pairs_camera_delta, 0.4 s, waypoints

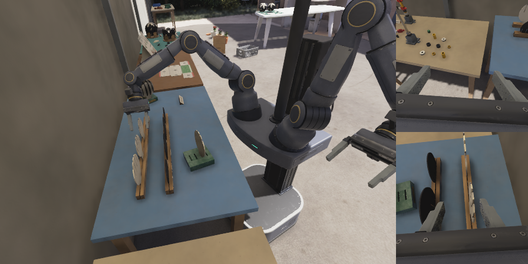R -267 -22 901, 16 98 -7, -98 15 -8, 61. L 426 102 551, -76 65 2, -36 -44 82, 110. Base. Camera 694, -7 -79 -61

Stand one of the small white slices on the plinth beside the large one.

R: position x=-12 y=+56 z=+5 rotation rx=+0.1 ry=+0.0 rz=-0.2 grip=-44 | L: position x=+0 y=+0 z=+0 | base forward=+0 left=+0 turn_left=+0.0
